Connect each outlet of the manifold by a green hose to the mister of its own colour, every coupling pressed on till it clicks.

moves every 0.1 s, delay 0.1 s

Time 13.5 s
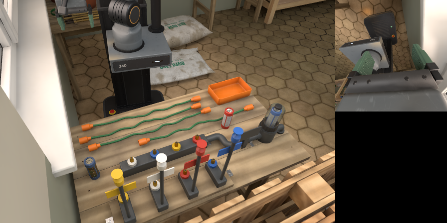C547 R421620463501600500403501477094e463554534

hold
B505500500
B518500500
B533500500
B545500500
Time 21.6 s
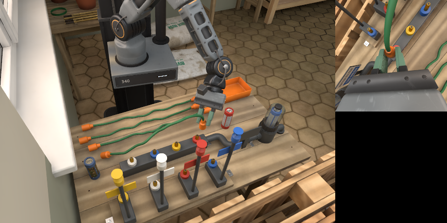C547 R534667381473566430407501537022e503575456

R497514497
R499508500
hold
hold
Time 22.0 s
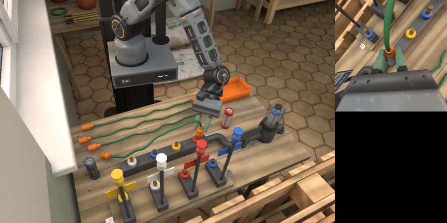C547 R533671380472563428407500536022e504577455

hold
hold
R499501500
R497501500
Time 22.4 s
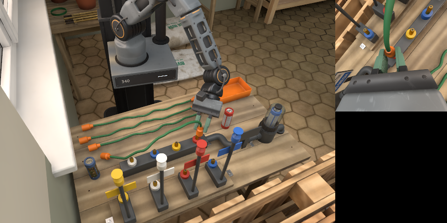C547 R533671380472563428407500536022e504577455

R496502499499500500500
R497504499
R498509500500500501500
R499514500
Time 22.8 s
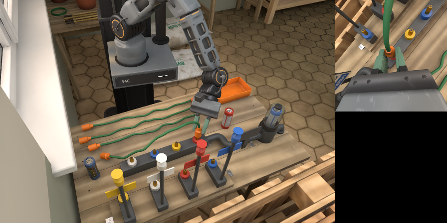C547 R532672380472563427407500536022e504577454

R500517500
R500518500501500499500
R500519500
R500521500504500499500
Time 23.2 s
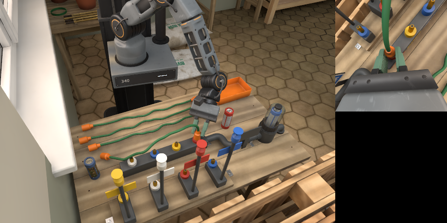C547 R532677380472562427407500536022e506580452

R500519500
R500518500
R500512500504499500500
R500506500503499500500
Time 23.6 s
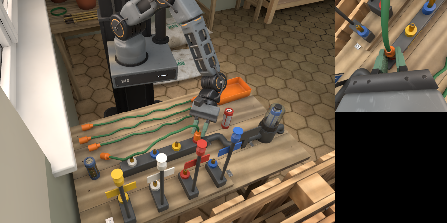C547 R532677380471561426407500537022e507581452

R500501500
R500497500502499500500
hold
R500497500
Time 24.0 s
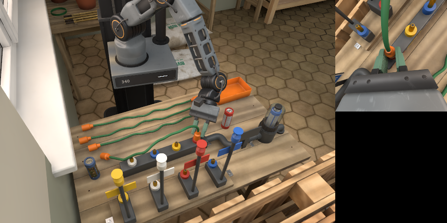C547 R532677380472563427407500536022e506580452

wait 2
R500499500500500500516
R500500500
hold
R500501501
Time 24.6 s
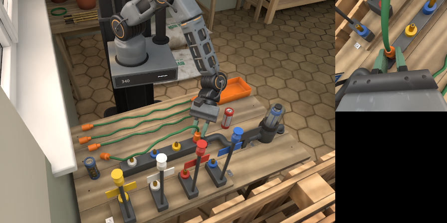C547 R532677380472563427407500536030e506580452

R501500502
R501498504
R504490512501499501500
R504483521503498502500
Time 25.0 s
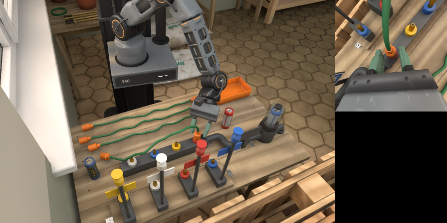C547 R532676381472563427407500536038e506579453

R490478525512492506500
R472479523521485510500
R455485511525482511500
R445493499524482512500
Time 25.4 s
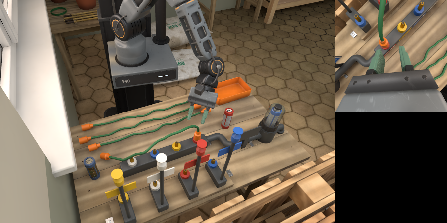C547 R528668390475572436404486523038e498569460

R443500489522482512500
R445503486521482511500
R448505485521482510500
R451505485520482510500
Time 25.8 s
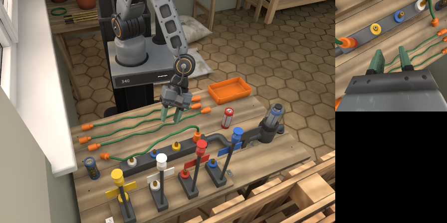C547 R504667387476587456406468488038e483564459

R450506484520481509500
R448507483520480507500
R445507482520480506500
R445508482519481505500
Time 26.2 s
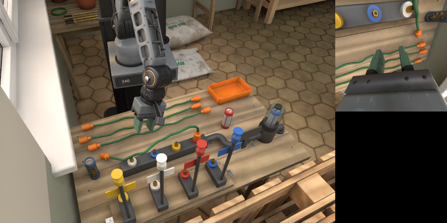C547 R482669379474594477419466452038e475566451

R448508482517483504500
R452508483515485503500
R460509485513487503500
R470511489511490502500
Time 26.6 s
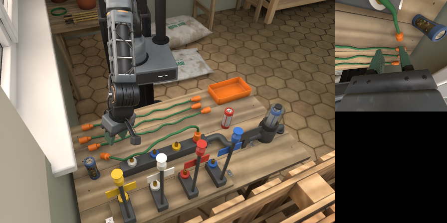C547 R459673371473596495436478426038e467573440

R484512493506494501500
R494512497
R499508499
hold
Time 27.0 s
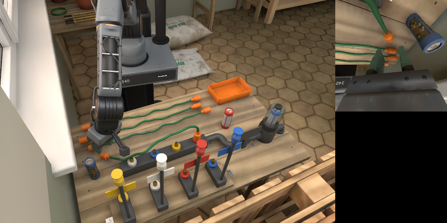C547 R451678368472596503444486418038e463579434

hold
hold
hold
R502513498
R503525497500501500500
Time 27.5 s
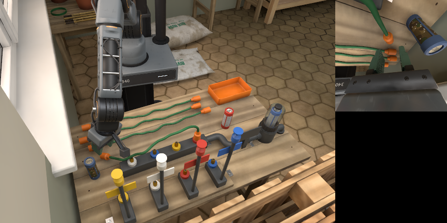C547 R451679368471596502444485418038e463579434

R501525497
R499517498499500500462
R499509499
R500504499
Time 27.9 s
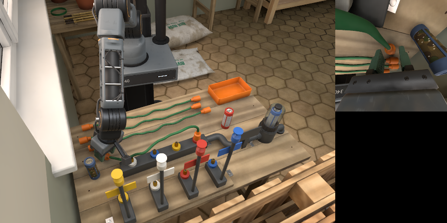C547 R451688367471596502444485419038e464585429

hold
hold
hold
hold
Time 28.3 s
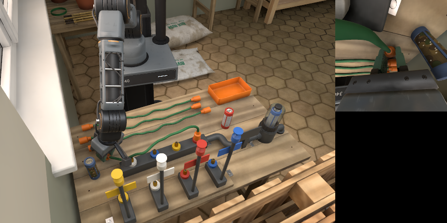C547 R451689366471596502444485419022e464585429

hold
R506484502500499496500
R514468502499497491500
R530462500497493483500
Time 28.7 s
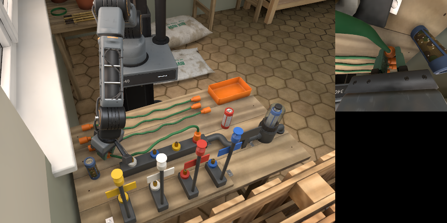C547 R453684367475597501444487418022e464583430

R546464496495489476500
R556469491494487472500
R560474486492487470500
R560482479492488472500
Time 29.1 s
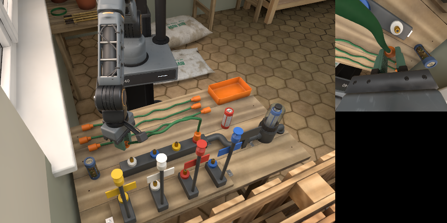C547 R473670365512599493455499411022e464574439

R560487474492489475500
R559492471492490477500
R556495471493491479500
R552497473493492481500
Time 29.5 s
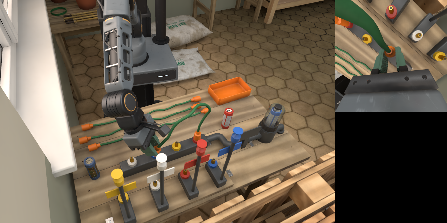C547 R499664354548587487470502405022e467578435

R545500476494493483500
R533504482495495487500
R521509488497497491500
R511512494498498495500
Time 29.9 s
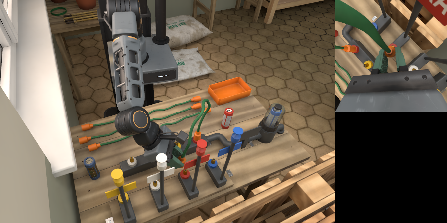C547 R516665345567573486480500402022e472589427

R504512499499499498500
R500508500
hold
R500500500
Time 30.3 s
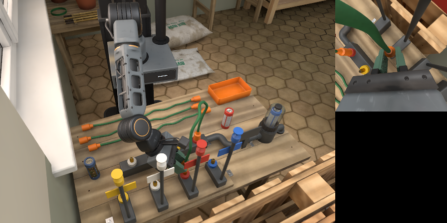C547 R518669344569571486481500402022e472593425

hold
hold
hold
R502503501
R504506501
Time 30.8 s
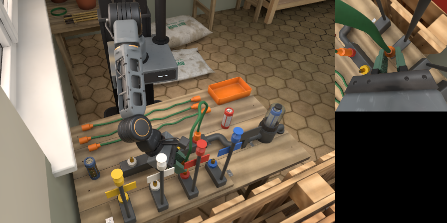C547 R519669344569571486481500402022e473593425

R503510501
R501514500
R500517500
R500518501501500501500
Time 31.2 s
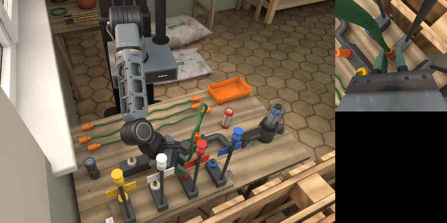C547 R519673344569571486481500402022e473595424

R500522500501500502500
R500527500501500504500
R501524501
R501522501502500504500
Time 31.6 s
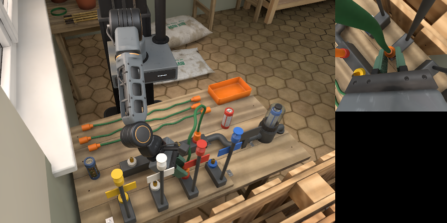C547 R519676344570570485480499402022e473597422

R501513501502499503500
R501504501501499502500
R501499501
R501495501
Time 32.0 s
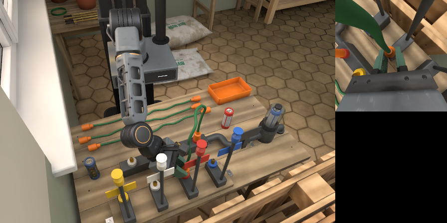C547 R519676344570570486480500402022e473597423

R501494501500499500500
hold
hold
R500497500500500499516
R500500500
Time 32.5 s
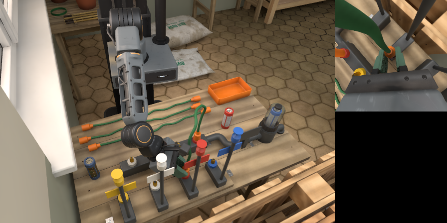C547 R519676344569571486480500402022e473596423

hold
hold
R499499501
R496497501
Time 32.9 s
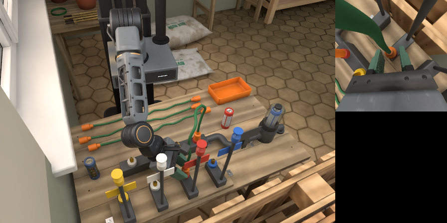C547 R520676344569571486480500402038e473597423

R487487503501500500500
R479478508503503501500
R480474522512511501500
R487476536521518502494
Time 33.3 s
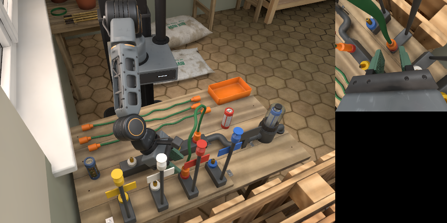C547 R513669347568572486476504403038e471591425

R498483545526522503500
R507491551528525503500
R513496553528526503500
R516499552528525502500
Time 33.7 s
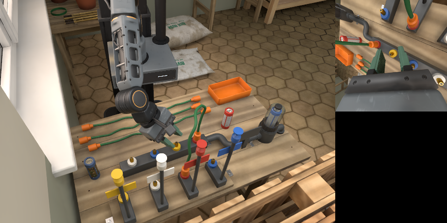C547 R513663367561579493444537425032e470576438

R516502550529525502500
R516504548529526501500
R516505546528526501500
R515505543528526501500
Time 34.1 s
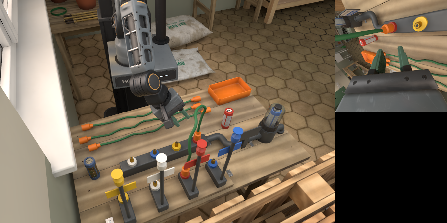C547 R519663389558581504422557473032e473568448

R514504540528526501500
R514503539528526501500
R515503540528527502500
R516503541527526502500
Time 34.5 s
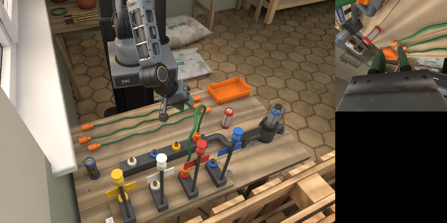C547 R525665407560579514421554529032e475564454

R517506544527526503500
R517510546528526503500
R517514546527525503500
R517516544525523503500
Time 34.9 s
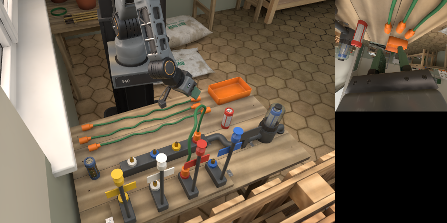C547 R532668427563575522441528575032e478562459

R515517538521519503500
R511517529517515502500
R506516516510509501500
R502514505
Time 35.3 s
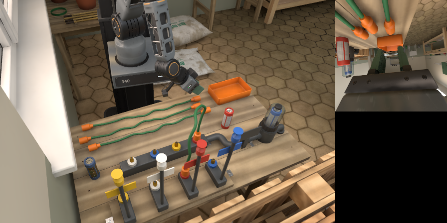C547 R538677442566571526464500593032e485564458

R500508500
hold
hold
R500500500
R500503500
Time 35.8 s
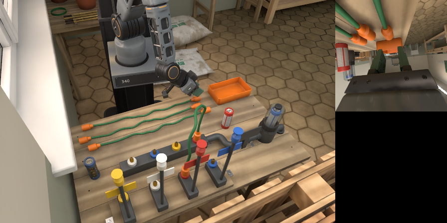C547 R538679442566571526464500593032e486566457

R499515500500501500500
R499526500
R500525500
R500518500499500501468
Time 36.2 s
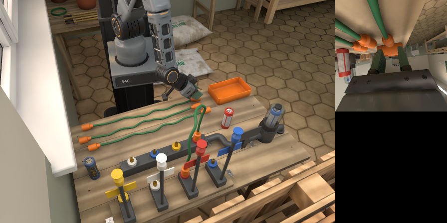C547 R538685442566571525465500594032e489569452

R499510500
R500503500500500500500
R500500500
hold
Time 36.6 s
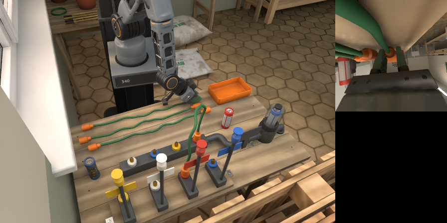C547 R538690442566571525465500594022e492573449

hold
hold
R500500500
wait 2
R500484499498498502500
R500466496495496505500
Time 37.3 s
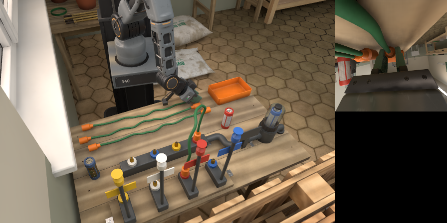C547 R538689442565572525464500593022e492573449

R500454491490492509500
R500449485487488513500
R498450476484486516500
R493456468480485518500
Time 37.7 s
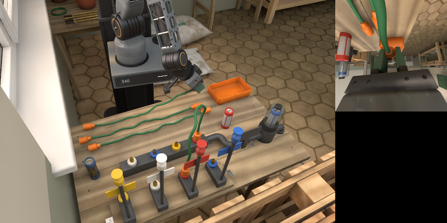C547 R538669437550584520451508587022e483561465

R488471463477484520500
R485486460476484521500
R482500458475484522500
R479508457474484522500
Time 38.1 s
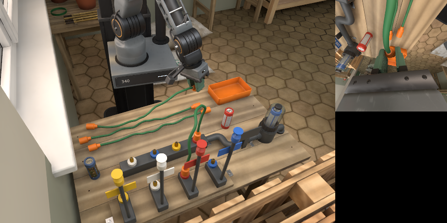C547 R532658421521598497428518567022e478557473

R478511451474485521500
R477511445475486520500
R478509441476487519500
R479507441478488518500
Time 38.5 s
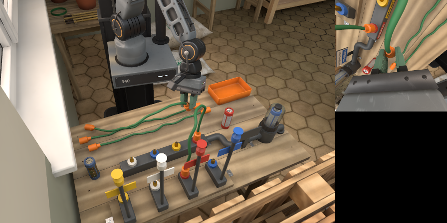C547 R522663395494590458409513540022e484561465

R480506446480490516500
R483506452483492513500
R488509465487493510500
R492512477490495508500
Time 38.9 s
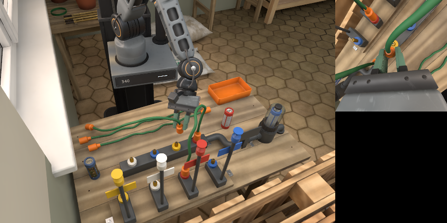C547 R515665376486576437404504527022e488566457

R496513489
R498512497
R499508500500500501500
hold
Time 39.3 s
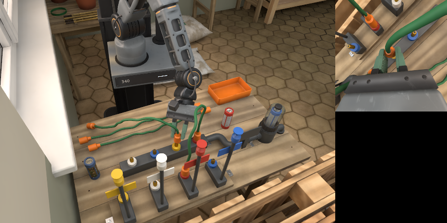C547 R514670372484571431403501524022e490571451

hold
hold
hold
hold
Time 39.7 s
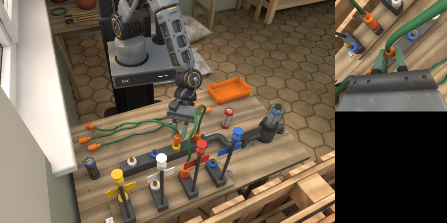C547 R514670372484571431403500524022e491571451

hold
hold
hold
R498503501
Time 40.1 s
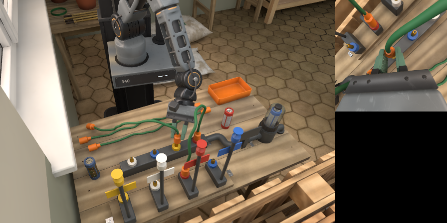C547 R514670372484571431403500524022e491571451

R497506501499500500500
R498510500
R500514500
R500516500
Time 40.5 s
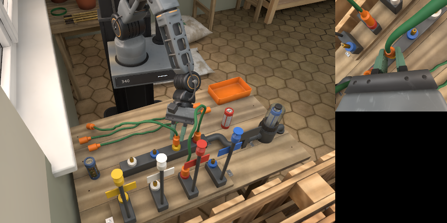C547 R513674372484570431403501524022e491572450

R499517500501500500500
R499518500503500500500
R499520500
R499517500
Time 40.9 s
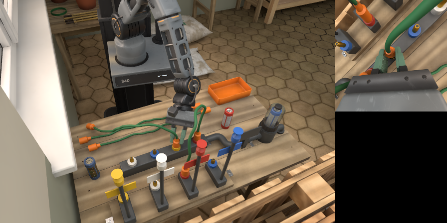C547 R513677372483570430403501524022e493574448

R499516500
R499510500
R499504500502500500500
R499499500
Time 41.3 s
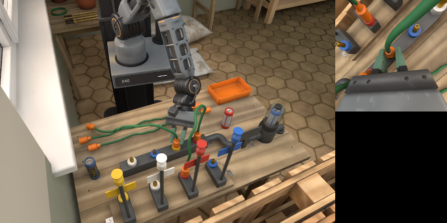C547 R513677372483569430403500524022e493575448

R499496500
R499495500
hold
R499495500499500500500
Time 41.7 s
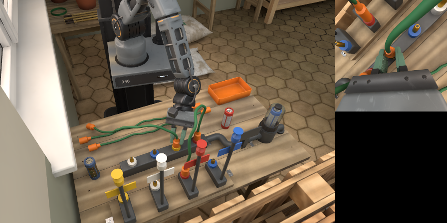C547 R513677372483571431403500524022e493574448

hold
hold
R499498500499500500516
R499500500
hold
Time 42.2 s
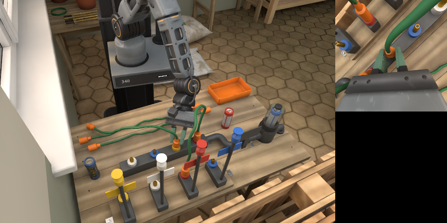C547 R513677372484571431403500523022e492574448

hold
R500499501
R501497503
R503489511501500501500
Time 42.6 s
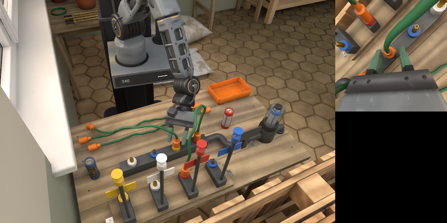C547 R513677372484571431403500523038e492574448

R501481521503498502500
R486480528509493506500
R468485531516488510500
R456490529520487512500
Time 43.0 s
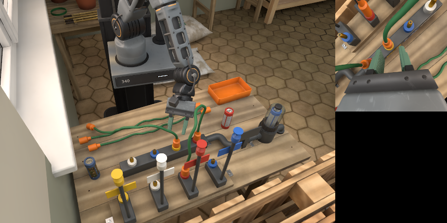C547 R511671380483574435402494519038e489567456

R452493526520487512500
R449497520519487511500
R447501515519487511500
R448504510520486512500
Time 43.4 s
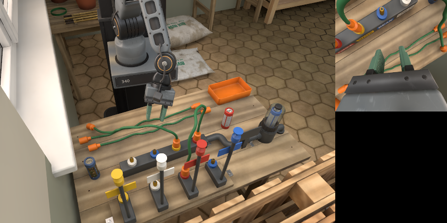C547 R491667391481587454403476494038e476560464

R449505507522484511500
R450504507524483509500
R450503508526482507500
R447505508526481505500
